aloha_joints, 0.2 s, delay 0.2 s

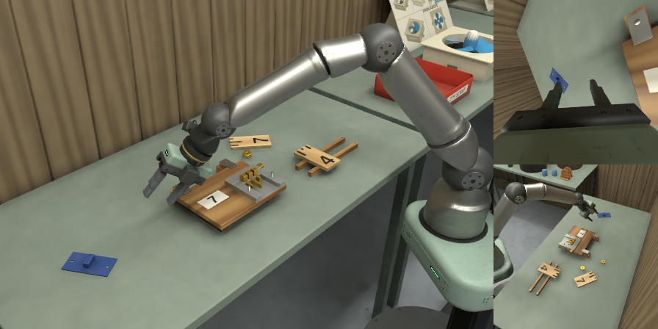R joints 17 35 16 84 -16 24 84, 754 -65 928, 62 -2 -78, -77 -21 -60, 54. Torso joints 395. Base. Camera 764 920 1641, -17 -82 -55, -98 21 0
[0.297, 0.608, 0.286, 1.470, -0.272, 0.423, 1.459, 0.49, 0.395, 0.000, 0.000, 0.000]

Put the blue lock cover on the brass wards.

[0.040, 0.827, 0.123, 1.115, -0.584, 0.527, 1.251, 0.49, 0.395, 0.000, 0.000, 0.000]
